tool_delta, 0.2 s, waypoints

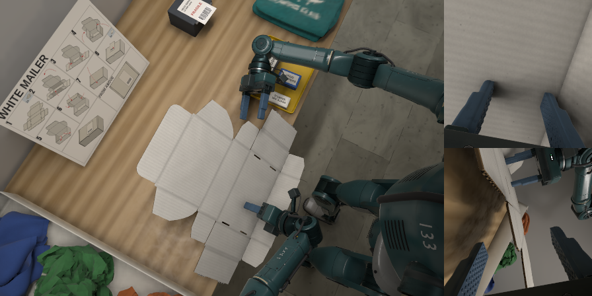R 84 906 338, -17 21 -96, 57 -77 -27, 72. L 94 1008 65, -59 75 30, 67 66 -33, 54. Base. Camera 1824, -1 97 25, 100 1 0

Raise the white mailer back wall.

R500498501501500500500 L499501506500500500499 B500500500
